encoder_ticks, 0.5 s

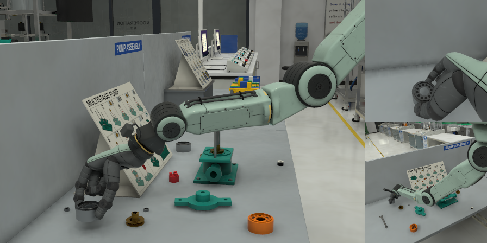R joints -23 38 46 -21 -42 73, 823 292 56, 25 43 -87, 87 -49 0, 33, tips 19 20 149, 19 91 150, 8 54 76, -13 50 68. Torso joints 745. Base. Camera 432 1219 448, 18 -96 -20, -98 -18 -1
1789,2485,2573,1812,1571,2874,33,19,20,149,19,91,150,8,54,76,-13,50,68,745,0,0,2048

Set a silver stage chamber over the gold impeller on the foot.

1807,2362,2890,1813,1367,2876,18,20,32,148,21,79,148,8,54,76,-13,52,67,746,0,0,2048
